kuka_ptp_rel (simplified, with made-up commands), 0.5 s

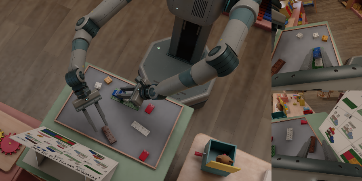R joints 54 32 -41 76 -98 61 -36, 811 -158 873, 43 68 -60, 84 -53 0, 46. L joints 111 2 -144 94 -132 -16 54, 601 -154 849, 1 -73 -69, -100 -1 -1, 30. Torso joints 639. Base. Camera 1205 195 2365, -39 -17 -91, -43 90 1

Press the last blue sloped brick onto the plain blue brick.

L: PTP_REL {A1 -0.14, A2 -0.34, A3 -0.15, A4 -0.50, A5 -0.82, A6 -0.54, A7 0.75}
L: GRIP(0.0)
